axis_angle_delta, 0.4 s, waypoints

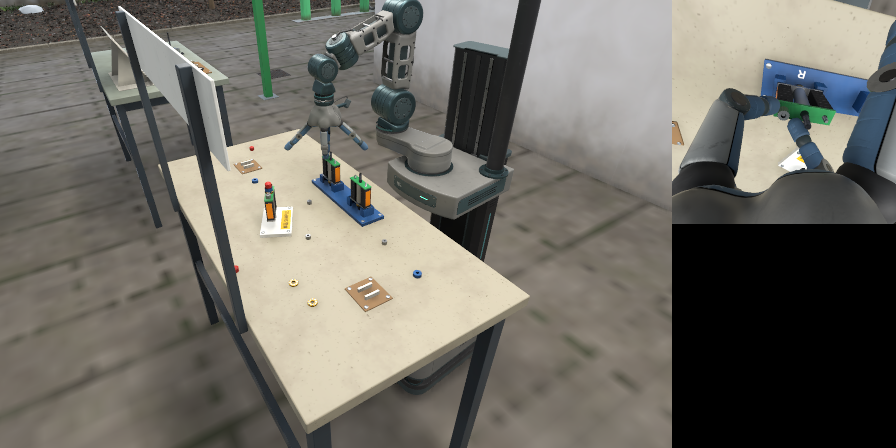R 324 -206 125, 0 0 -100, 64 77 0, 21, tips 0 -20 157, 124 0 138, 0 20 158, -124 0 138. Base. Camera 1042 828 732, -48 -66 -58, -80 60 -2

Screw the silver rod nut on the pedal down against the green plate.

position: -0.1 0.0 0.0; rotation: -0.26 -0.04 -0.96 1.5; gripper: 0.9; thumb: 0.0 0.6 0.0; index: 0.0 0.0 0.0; middle: 0.0 -0.8 0.0; ring: 0.0 0.0 0.1
